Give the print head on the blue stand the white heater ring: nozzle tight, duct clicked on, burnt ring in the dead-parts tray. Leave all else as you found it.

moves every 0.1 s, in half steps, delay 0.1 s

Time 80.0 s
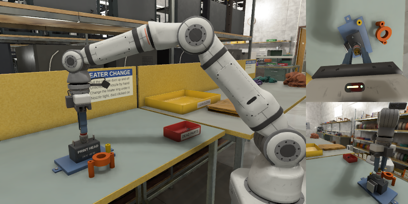C513 R438561415500600500547500412028e529484401

R500500500500386500500
R500498500500386500500
R500498500500386500500
R500500500500386500500
R502500500500386500500
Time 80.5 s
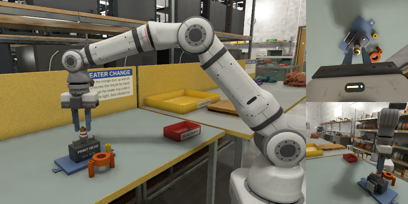C513 R438560415500600500600500507028e528484401

R502500500500386500500
R500500500500386500500
R500500500500386500500
R500500500500386500500
R500498500500386500500
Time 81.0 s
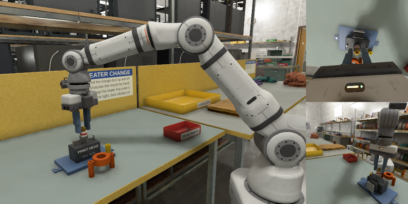C513 R438561415500600500553500585028e528484401

R500498500500386500500
R500500500500386500500
R502500500500386500500
R502500500500386502500
R500500500500386502500
